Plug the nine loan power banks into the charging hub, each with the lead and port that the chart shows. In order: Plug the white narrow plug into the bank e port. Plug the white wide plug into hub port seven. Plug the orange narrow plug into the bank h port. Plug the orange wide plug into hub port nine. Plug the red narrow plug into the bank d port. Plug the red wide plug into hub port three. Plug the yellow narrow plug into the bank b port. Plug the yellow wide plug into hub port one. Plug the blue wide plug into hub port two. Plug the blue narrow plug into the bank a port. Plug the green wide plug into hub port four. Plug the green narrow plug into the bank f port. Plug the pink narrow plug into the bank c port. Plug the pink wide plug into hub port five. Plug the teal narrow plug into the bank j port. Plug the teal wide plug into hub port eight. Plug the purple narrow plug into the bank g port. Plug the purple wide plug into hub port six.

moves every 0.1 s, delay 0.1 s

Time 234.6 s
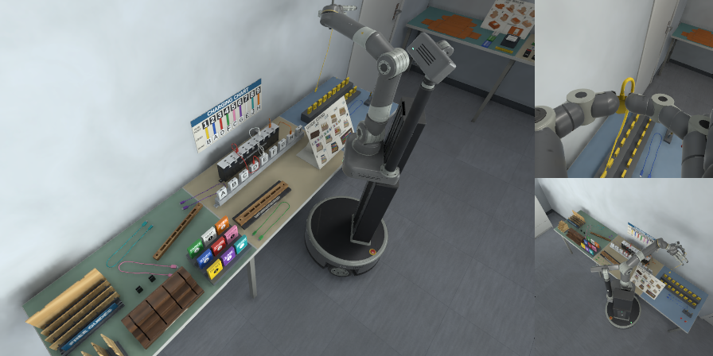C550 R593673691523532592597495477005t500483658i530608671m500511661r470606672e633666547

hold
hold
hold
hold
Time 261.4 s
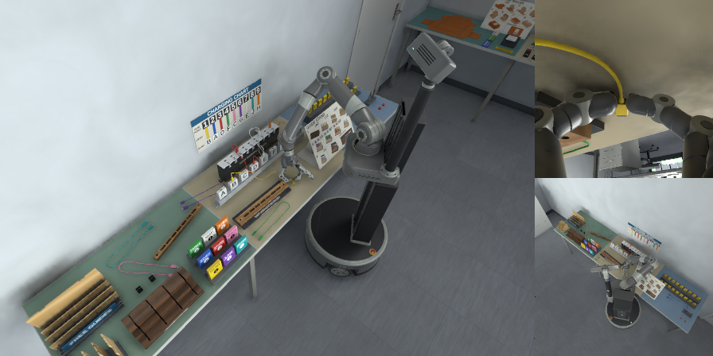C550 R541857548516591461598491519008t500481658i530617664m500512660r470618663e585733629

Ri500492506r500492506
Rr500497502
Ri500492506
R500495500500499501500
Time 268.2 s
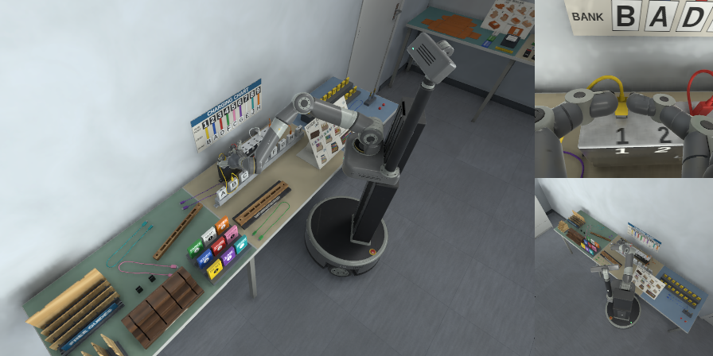C550 R440818562435540564571501571008t500482658i530625657m500513661r470619661e546730567

Rr500510491
Rr500503497
R500503500499500498500t500503499i500499501m500497498r500497503
R500502500495500493500t500506498i500497503m500492496r500494506
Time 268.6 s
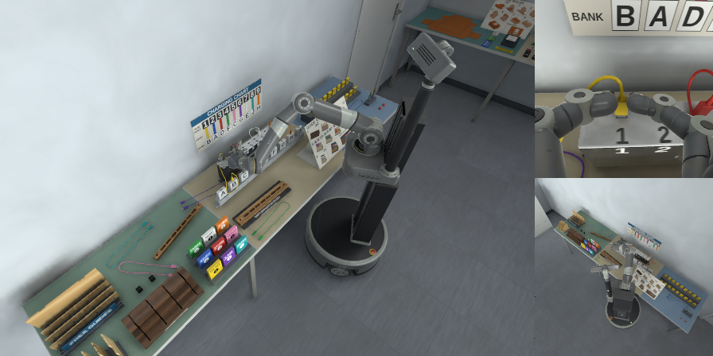C550 R440818562435540564571502571008t500482658i530625656m500513661r470629653e546730567

R500501501490500489500t500509495i500494506m500487492r500493506
R500499501488500486500t500510494i500491508m500485491r500493506
R500499501488500486500t500509495i500490508m500487492r500493506
R499500501488500486500t500510494i500491507m500485491r500492506
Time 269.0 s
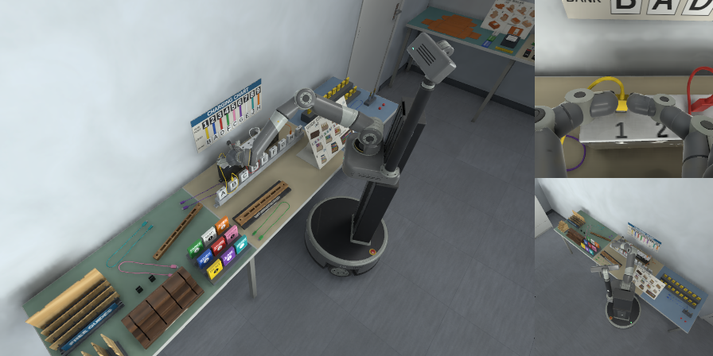C550 R441819562443559557571500570008t500482659i530618663m500513661r470621660e548727572

R499500501488500486500t500509495i500492505m500487492r500492506
R500500501488500486500i500494504m500487493r500492506
R500501501488500487500t500510494i500496503m500485491r500492505
R499503501493500492500t500511494i500493504m500483490r500492505
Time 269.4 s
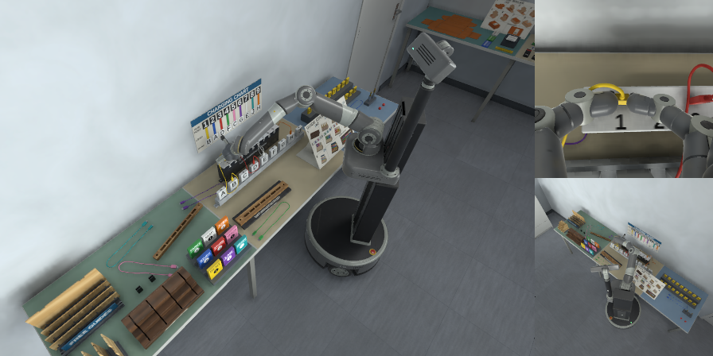C550 R441819562458579545571498571008t500482659i530609669m500513661r470612667e549728577

R499506500498500496500t500513493i500495503m500481488r500492505
R500508499t500514492i500498501m500479487r500492505e497508500
R500510500501500499500t500515491i500497501m500477485r500492504e498508501
R500511501r500495502
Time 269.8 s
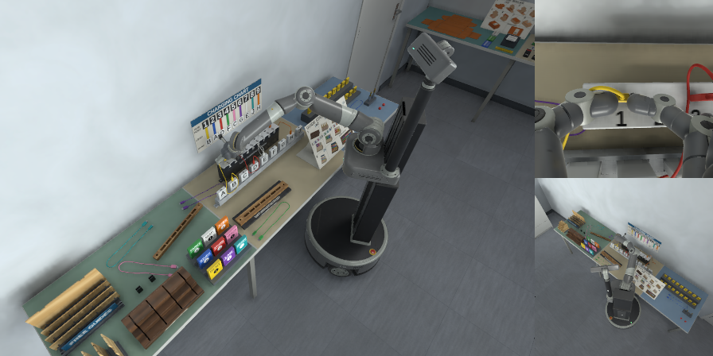C550 R441819562463583542571496571008t500482659i530605672m500513661r470602673e548730578

R500512501501500499500i500496502r500497501
R500513501i500494503r500496501
R500511501
hold
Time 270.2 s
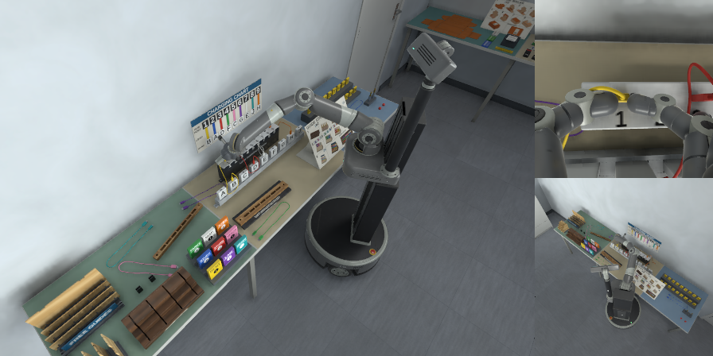C550 R441821562463583542570495571008t500482658i530600674m500513661r470597675e547732578

Ri500496502
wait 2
R499506501
R499501501
R499499502
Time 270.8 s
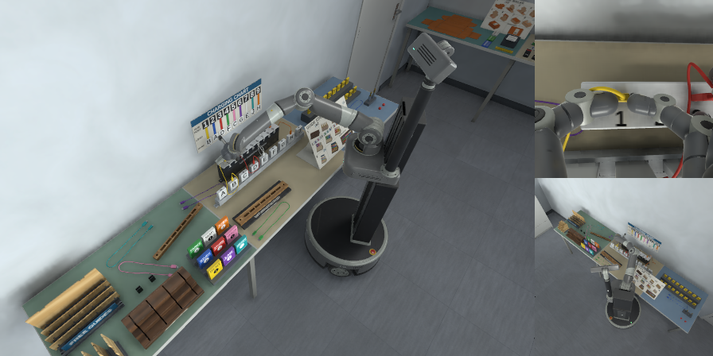C550 R441821562463583542570495571008t500482658i530598675m500513661r470597675e547732578

R500498502
hold
hold
R499500501t500514492i500500499m500479486r500501500
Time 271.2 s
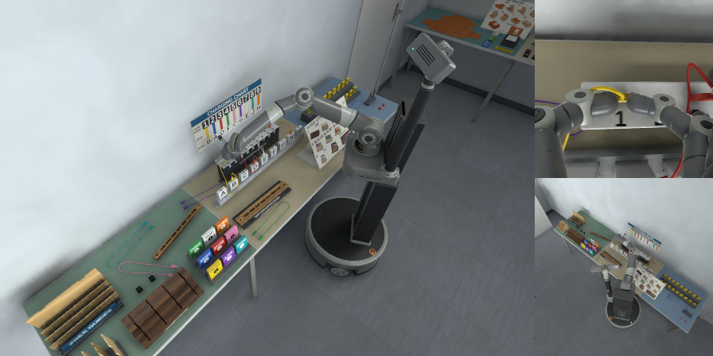C550 R441820562464583542571495571008t500482659i530598675m500513661r470596675e548731578

Rt500508495i500512493m500489492r500508496
Rt500500498i500517490m500501497r500516491
Rt500497499i500517489m500505499r500522486
R500498501i500517488m500506499r500520486
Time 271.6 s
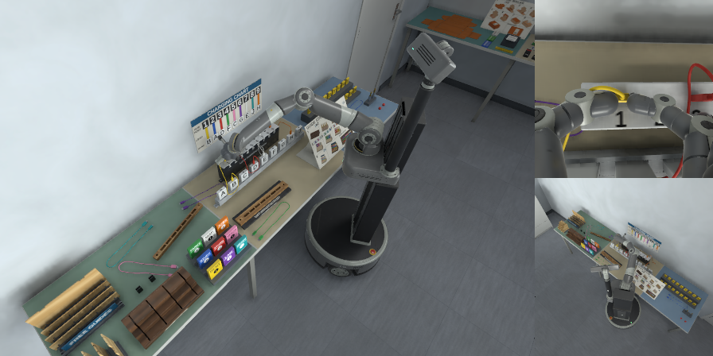C550 R441820562464583542571495571008t500482658i530607670m500513661r470602672e548731578

R501497500t500497500i500513490r500514490
Rm500502500r500508494
R500499500
Rt500500501
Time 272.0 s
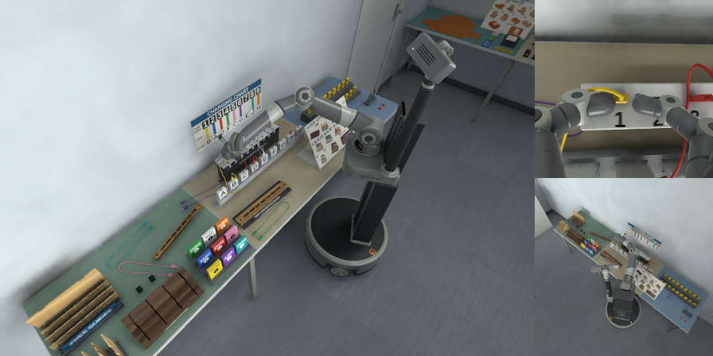C550 R441820562463583543571495571017t500479658i530624658m500519660r470624657e548731578

Rt500500501
R502498498501499500500t500496500m500504500
R509490491502496500500t500494500m500507501
R518478483503493500500t500494500
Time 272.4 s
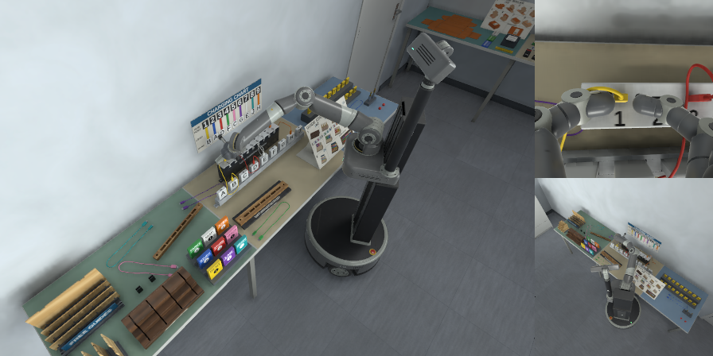C550 R441819561463582543570494572020t500478658i530623658m500520660r470624657e548730578

R529464483505491501500m500504500
R536457489507492502500e526456508
R540454502506498505500e532453508
R540454517505506509500e537451505
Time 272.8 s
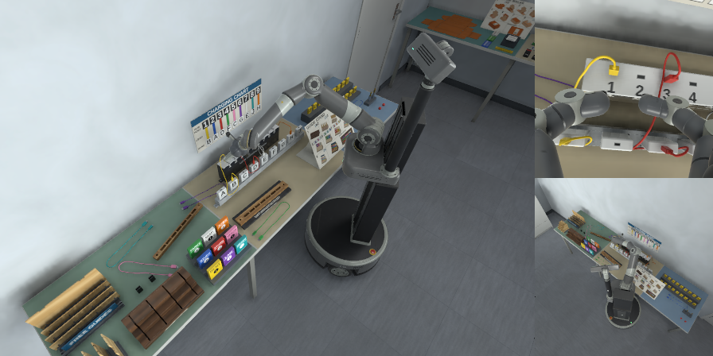C550 R454803555455577545561490579029t500473658i530623658m500525660r470624657e556715580

R539455529504512512500e540452501
R538459536503516515500e540456497
R537464541504516515500e540462494
R537468545505514513500e540467493
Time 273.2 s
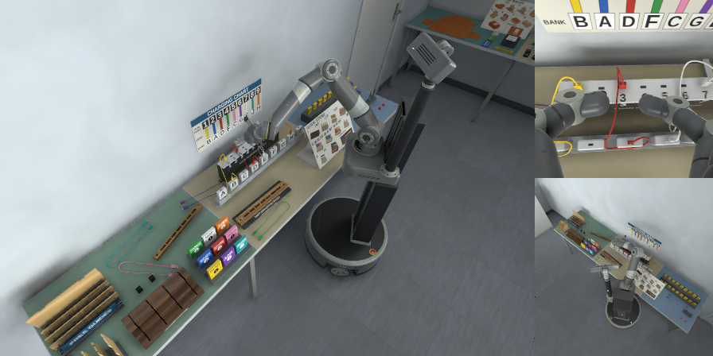C550 R471784568449564557575501567030t500473658i530623658m500526660r470624657e574694581

R538473548506511510500e540471495
R538477551506508507500e541473496
R538481553503507506500e545475495
R538484554500506506500e549476492
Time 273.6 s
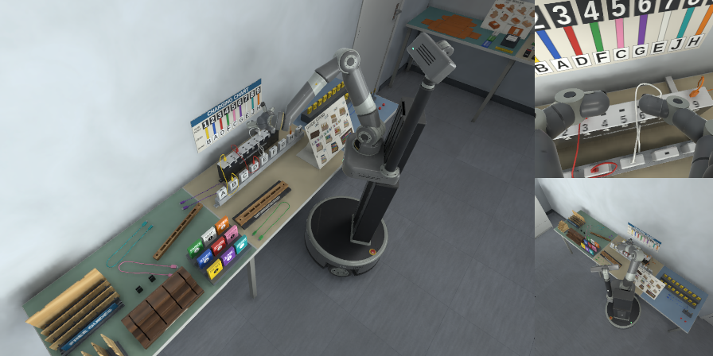C550 R488772590449552568582507556030t500473658i530623658m500526660r470624657e592680579

R538487553497504506500e551478486
R536489551495504506500
R535491550493504507500
R534491550491504507500
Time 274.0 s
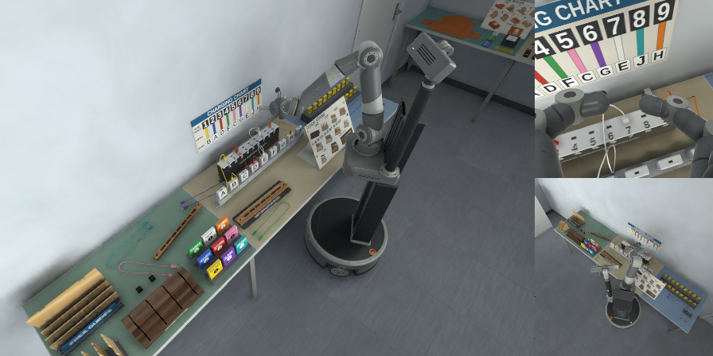C550 R504767613448551569584519550030t500473658i530623658m500526660r470624657e614670573

R535492550489504506500
R536492549488504506500
R537493547487504506500
R538494544487504506500
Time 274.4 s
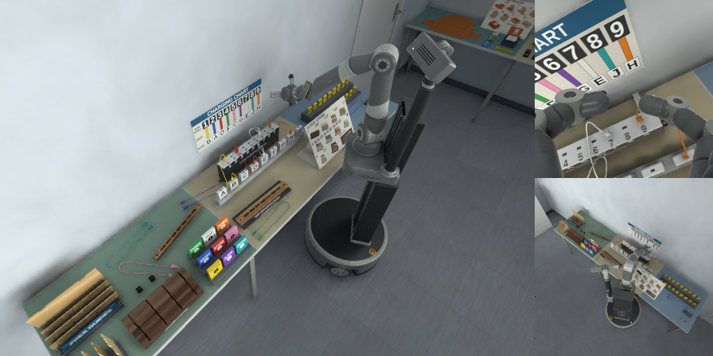C550 R520763634446556563584536540030t500473658i530623658m500526660r470624657e627666556

R539495542487504505500
R541497540488504503500
R542498537490504502500
R547499536490504501500
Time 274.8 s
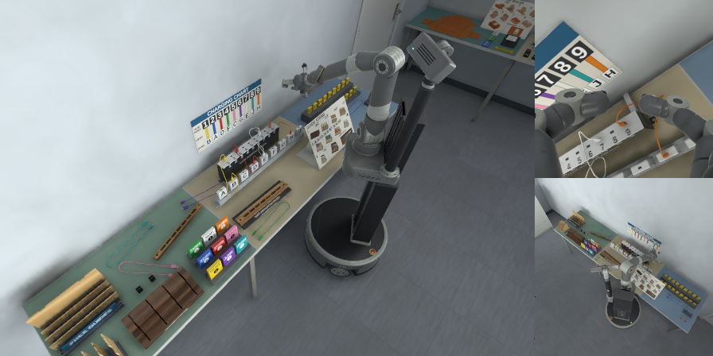C550 R537761652446563555583548528030t500473658i530623658m500526660r470624657e630666550

R553499536490503499500
R557500534490502497500
R560502531490502496500
R561503528489502495500
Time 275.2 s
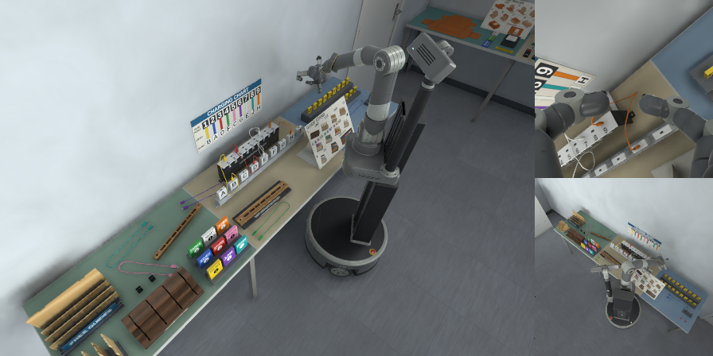C550 R561761667449572547585550517030t500473658i530623658m500526660r470624657e631666553

R562504527489502494500
R562506526489502493500
R561508525488503493500
R560511525487504494500
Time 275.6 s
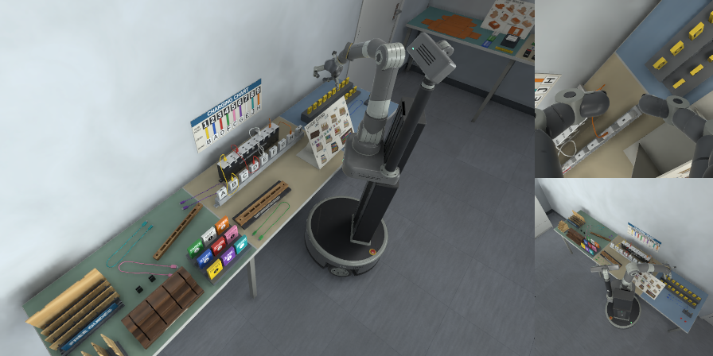C550 R589763678457583536590544506030t500473658i530623658m500526660r470624657e634666562

R559516525487505495500
R557523524487507497500
R555529522486509498500
R552535520486511499500
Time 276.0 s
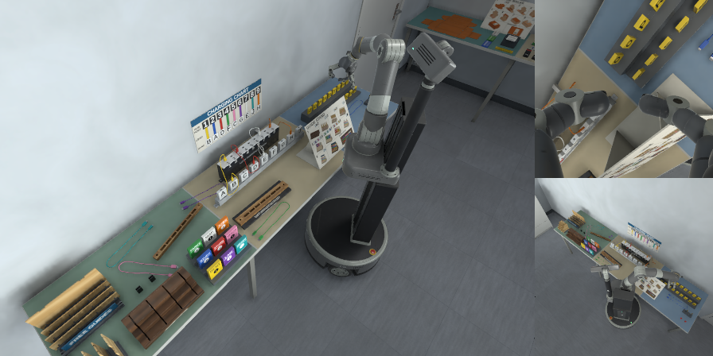C550 R615772688464591522591539489030t500473658i530623658m500526660r470624657e641670579

R548541519486512500500
R543547516486512500500
R539552514486512500500
R534556512485513500500e518535547
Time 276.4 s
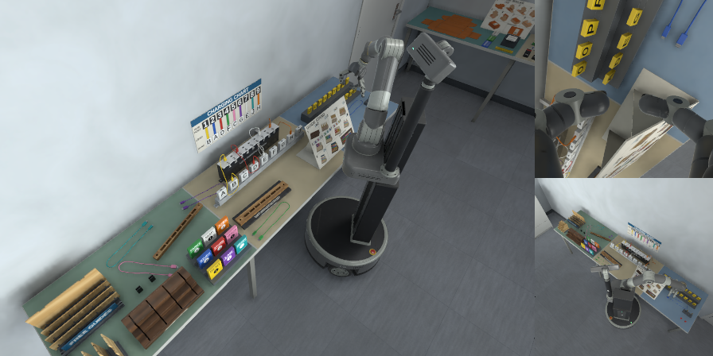C550 R636791695466594507587534465030t500473658i530623658m500526660r470624657e649679600

R529559509484513500500e517540546
R524562507484513498500e511545546
R517564505483512497500
R510564503482513496500
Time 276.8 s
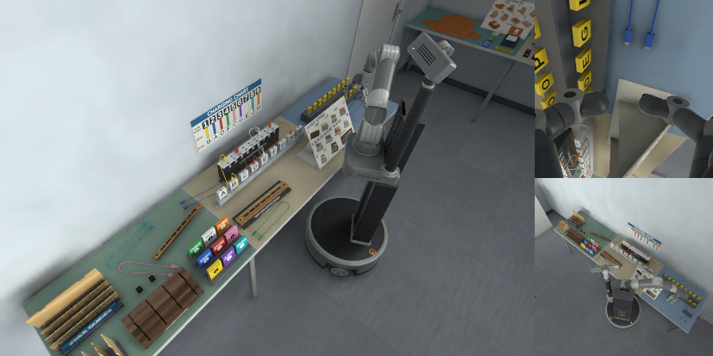C550 R648817698467594489578521441030t500473658i530623658m500526660r470624657e656697621

R506564501482514494500
R503558499484513493500
R499547498487511493500e492545524
R499529499492507494500e494529514
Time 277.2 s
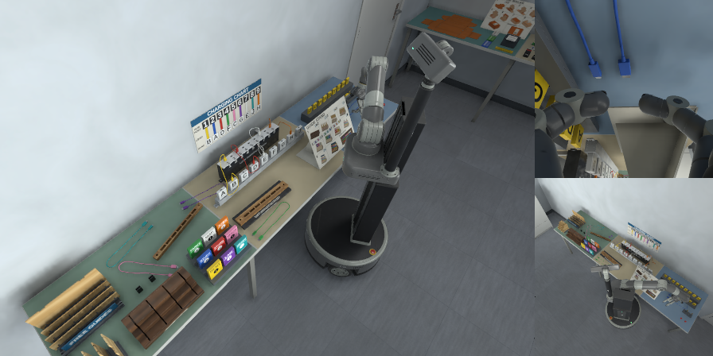C550 R651844698470591470565497424030t500473658i530623658m500526660r470624657e654722638

R500512499497503497500
hold
hold
hold
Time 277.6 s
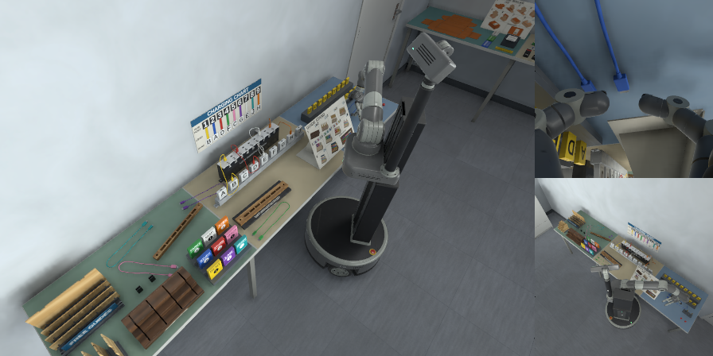C550 R650849698472590467561490422030t500473658i530623658m500526660r470624657e652730642

hold
R500505501500499500500t500502500m500499500
R500511501499498501500t500504499i500500499m500496499r500498502
R500514501499498501500t500502500i500501498m500498500r500501500
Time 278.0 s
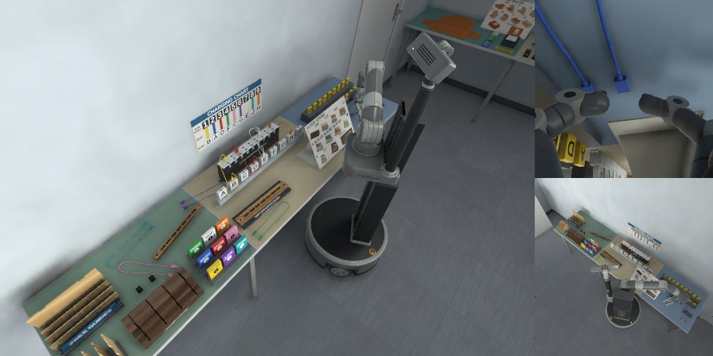C550 R650851698472590467562490422029t500474658i530623658m500525660r470624657e652730642

R500512501t500502499i500501499m500498499r500499501
R500510500500499500500t500499500m500500501r500501499
R500509500i500503497
R500507500i500505496r500504497
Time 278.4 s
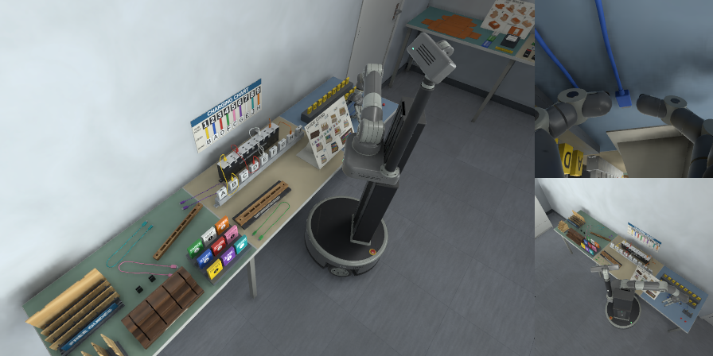C550 R650856698472589465564490424025t500475657i530621661m500523660r470622660e652736644

R500504500
Ri500503497r500502498
Rt500499501i500504496
hold
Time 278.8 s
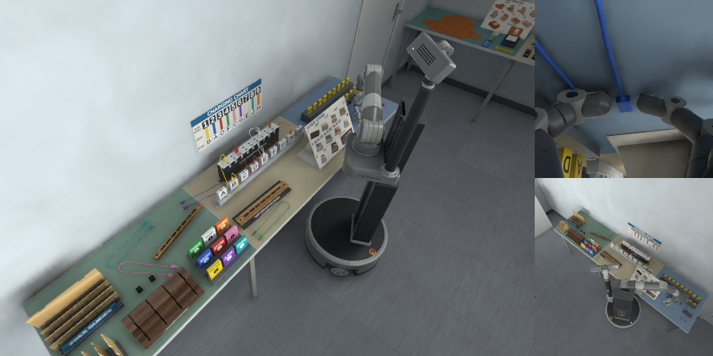C550 R650857698472590465564490424025t500475657i530621660m500523661r470625657e652737644

Ri500503497
Rt500503501i500504496m500495499
Rt500504501
Rm500495500
Rt500504501m500495500
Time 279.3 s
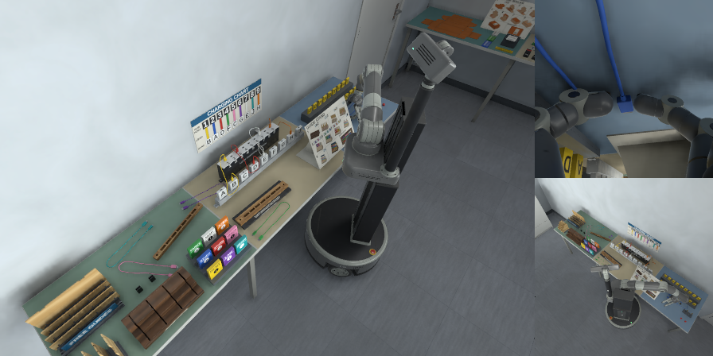C550 R650857699472590466564491424019t500478657i530620661m500520660r470625657e652737644

Rm500495500
Rt500503500m500495500
Rt500503500m500495500
Rt500504500m500495500
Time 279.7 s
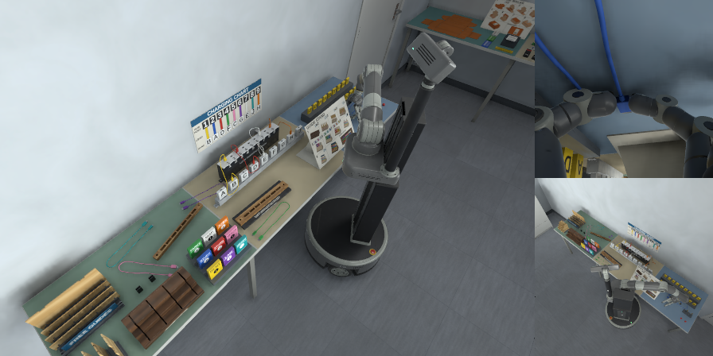C550 R650857699472590466564491424011t500481658i530620661m500514660r470625657e652737644

Rt500499500m500499499
Rt500505498i500503497m500491495r500497503
Rt500510494i500499500m500483489r500493506
Rt500514493i500496504m500477486r500493506
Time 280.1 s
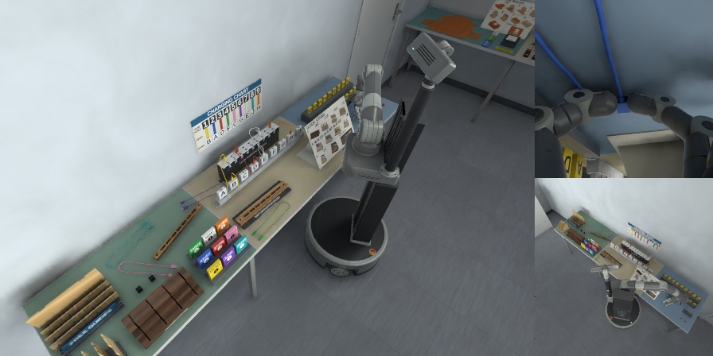C550 R650857699472590466564491424009t500481658i530619662m500513660r470624658e652737644

Ri500494505r500492506
Rt500514492i500493505r500492506
Ri500492506r500492506
Rt500515492i500492506m500477485r500492505
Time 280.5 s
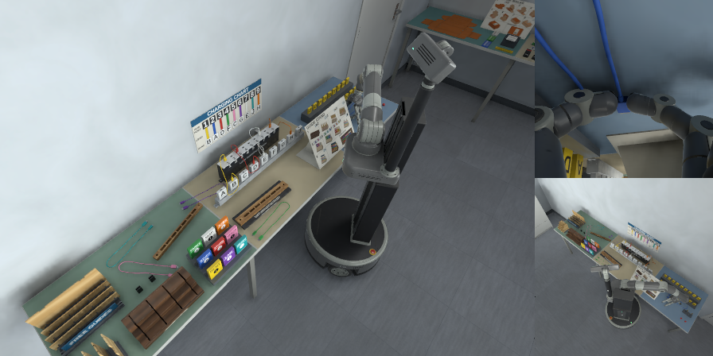C550 R651857698473590465564490424009t500481658i530616664m500513661r470614666e652737644

Rr500492505
R500502498r500492505
R503500496i500493505r500492505
R507499493
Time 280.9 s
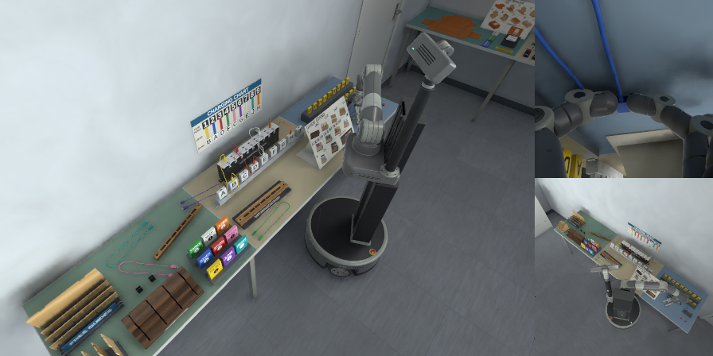C550 R651857698473590465564489424008t500482658i530614666m500513661r470605672e652737644

R509500491
R509501490
R506502493
hold
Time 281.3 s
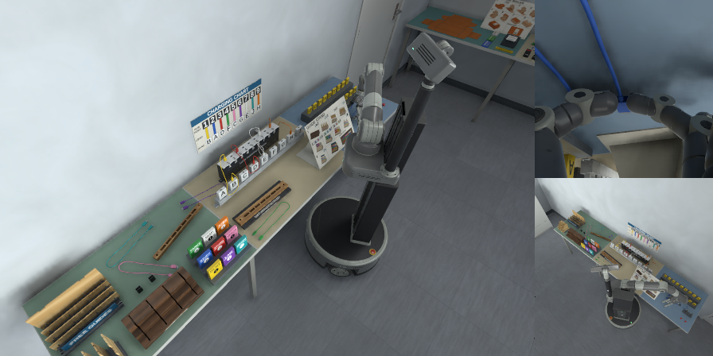C550 R654856695473590465564489424008t500482659i530610669m500513661r470600675e653734643

hold
hold
Rt500508495m500487493
Rt500500499i500501500m500499500
Rt500498500m500501500
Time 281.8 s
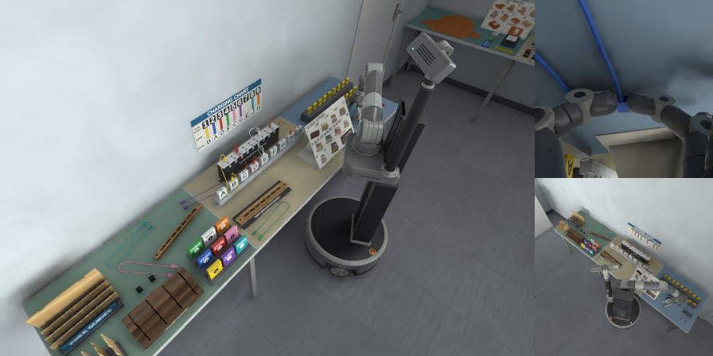C550 R654856695474590464564489424008t500482659i530609669m500513661r470600675e653734643

Rt500497500m500503500
Rt500495500m500505499
R501502499t500493500i500505496m500509500r500507496
Rt500496499m500507499r500514491
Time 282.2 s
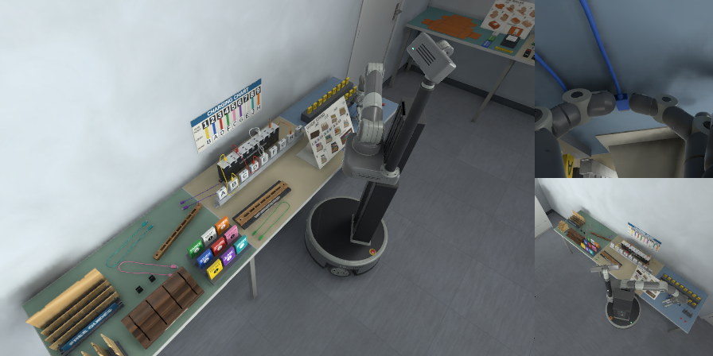C550 R654856695474590464564489424015t500478659i530610669m500516661r470600675e653734643

Ri500515488r500519487
Rt500500499i500513489r500517488
Rt500501500i500513489r500512491
R499500500501496501500i500507494r500507494
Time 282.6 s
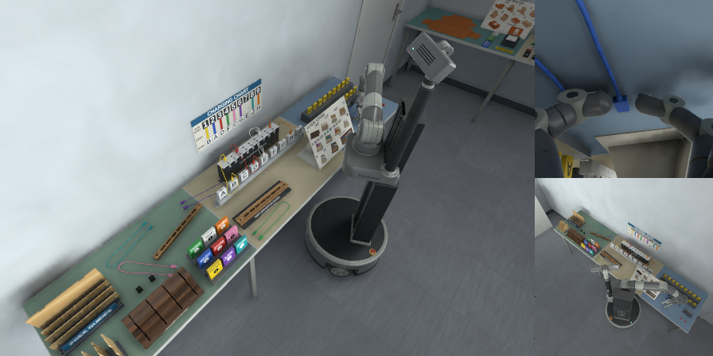C550 R655857695473590465564489424024t500475657i530621661m500522660r470619662e654734643

R498500501501489501500i500503497
R496500502501484500500m500499500r500502498
R496501503501482499500r500503497
R497501501500486499500i500502498
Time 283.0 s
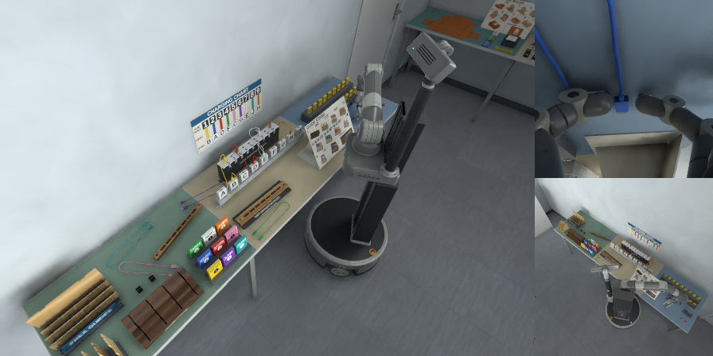C550 R654857695479590462577491436023t500476658i530622660m500522660r470622660e652735644

R499502500500493500500i500503497
Ri500503497r500504496
hold
Ri500503497
Rt500499501i500504496
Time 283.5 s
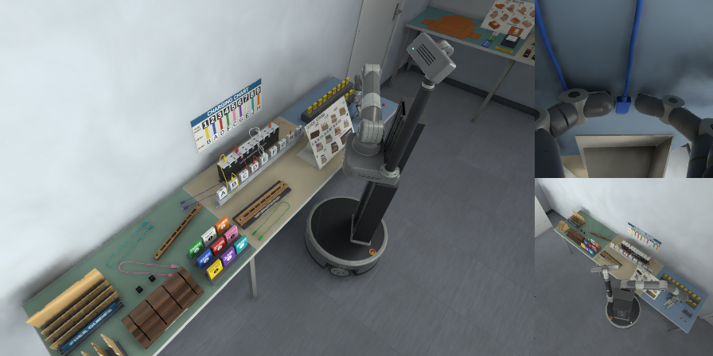C550 R653857695483590460583491444021t500477657i530620661m500521660r470622659e650736645

Ri500505495
Rt500504501m500495500r500503497
hold
Rm500495500
Rt500504500m500495500r500503497
Rm500495500
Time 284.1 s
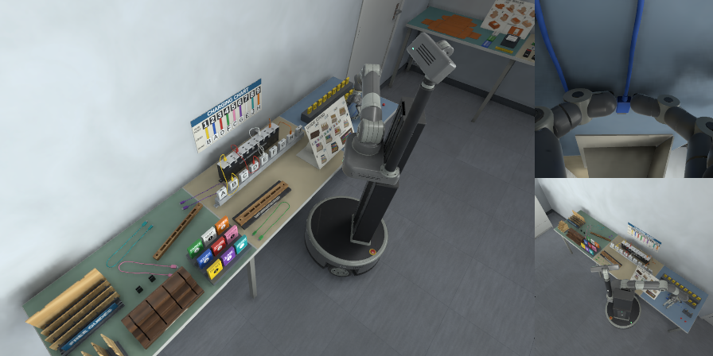C550 R653857695483590460583491444013t500481658i530620661m500516660r470621660e650736645

Rt500503500m500495500
Rt500499500m500499500
Rt500503498i500503497m500492495r500502498
Rt500508495i500499500m500484490r500499501
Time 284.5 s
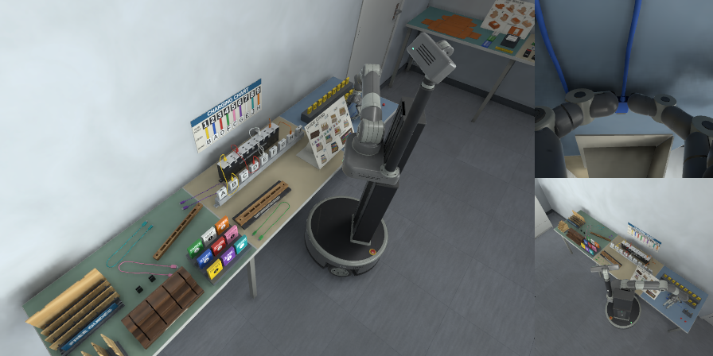C550 R653857695483590460583491444009t500482658i530620661m500514661r470620661e650736645

Rt500512493i500496503m500479486r500495504
Ri500494505r500493505
Rt500514492i500493505m500478486r500492506
Ri500493505r500492505
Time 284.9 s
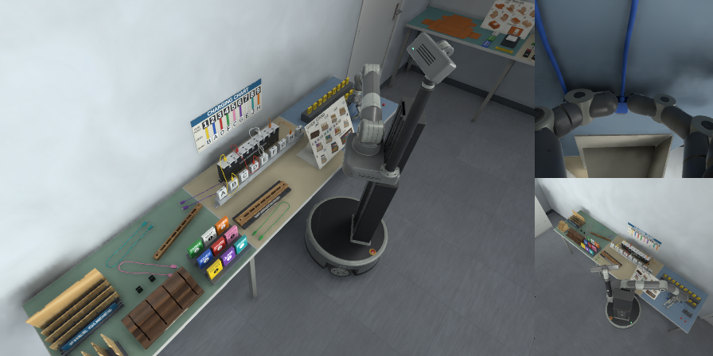C550 R653857695484590460582490444009t500482658i530616664m500513660r470614666e649736645

R499502500i500492506r500492505
hold
R500494501501500500500r500493504e504493497
R502480502502501500500r500493504
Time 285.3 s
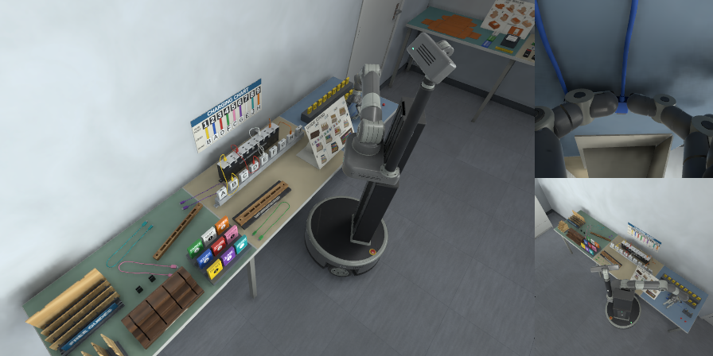C550 R654857695484590460582490444008t500482658i530615665m500513660r470606671e649736645

R506464504506501500500
R509452506512499497500t500511493i500497502m500483490r500495502
R509449507517498495500t500508496i500497502m500488494r500496502
R508454506520497494500i500498501r500496501
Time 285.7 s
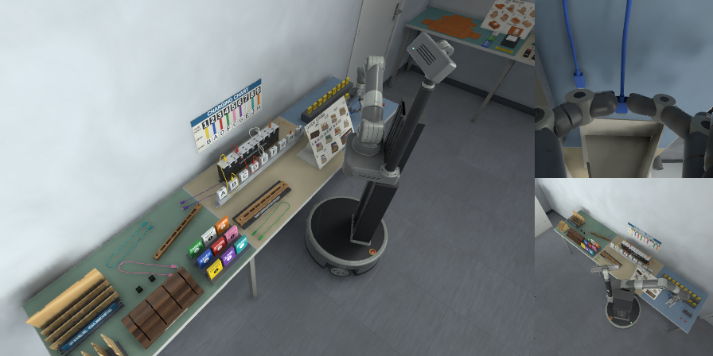C550 R656840698487595472582495444008t500482658i530608670m500513660r470598675e649722639

R508458506521497494500t500507496m500490495r500496501e497444461
R508458506523498494500t500508495i500501499m500489494
R510456506526498494500i500499500m500488493r500499500
R510453507528499494500t500510494i500497501m500485492
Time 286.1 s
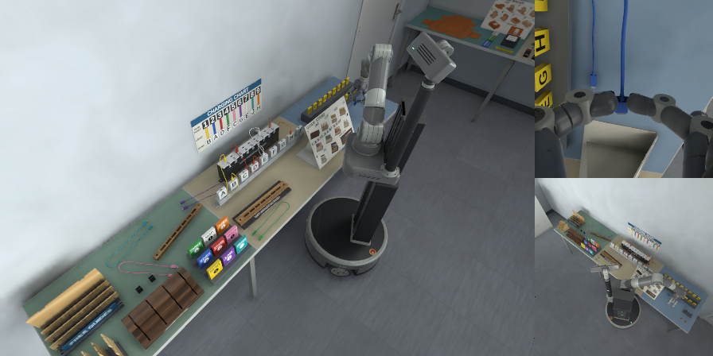C550 R660822702497600506585506447008t500482659i530607671m500513661r470594676e647696622

R510451508529500493500t500511493i500496502m500483490r500501500
R510450508529500492500t500513492i500494503m500482489
R510451508528500492500t500514491i500494503m500480487
R510451509528502492500m500479486
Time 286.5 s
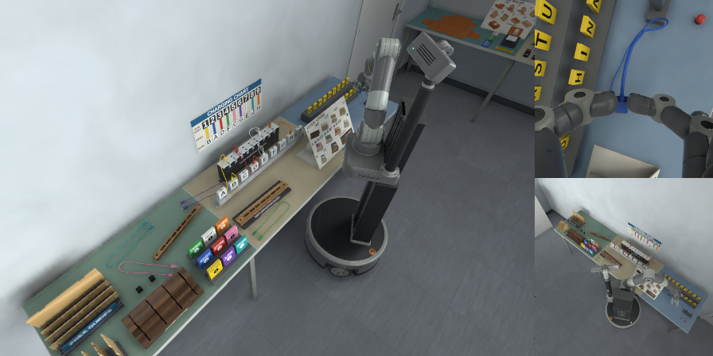C550 R665800706507588547586518453008t500482659i530601673m500513661r470595676e645679600

R510451510528503491500i500496502
R508448510527505492500i500496501
R508445509525507494500
R506442509522510498500
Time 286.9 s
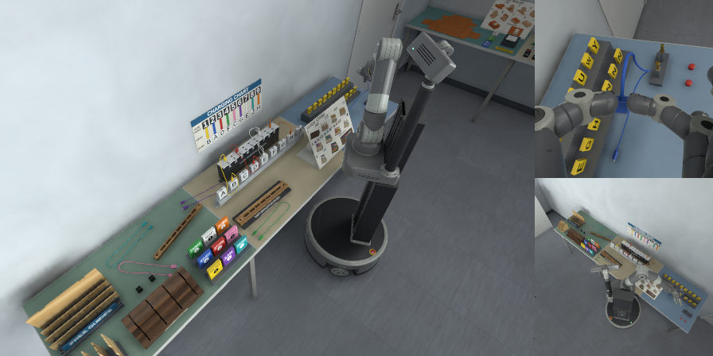C550 R669777710519561577587526457008t500482659i530595676m500513661r470595676e640671585

R504441508519511501500
R501440506515510500500
R499440505511508498500
R497439504508506496500
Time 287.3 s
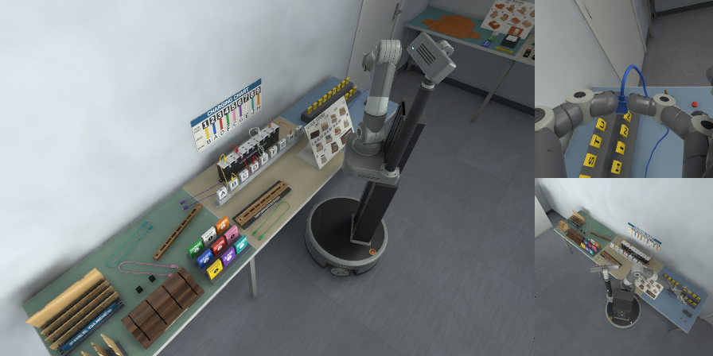C550 R671750713532539586580537453008t500482659i530594676m500513661r470595676e635668574

R495440502506505495500
R493440501504503494500
R491440500502502495500t500513491i500499501m500481488r500499500
R487440499502501496500t500512492m500483490
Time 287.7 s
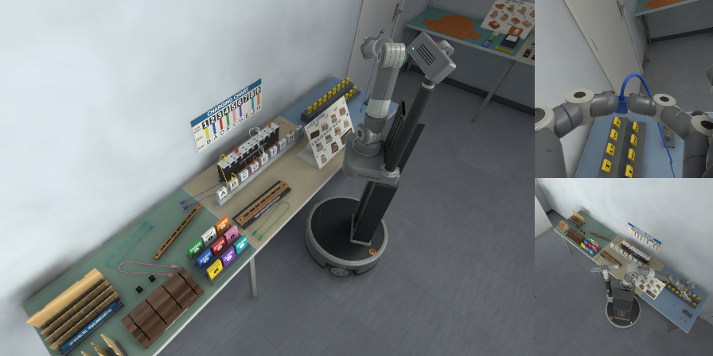C550 R669723714540530587580535451008t500482659i530594676m500513660r470595676e636666563

R483442497503500498500t500509495i500497501m500488494r500497501
R475445495504499501500t500507495i500499501m500490495r500499501
R467450493504499503500
R459457491503498503500i500501500r500501500
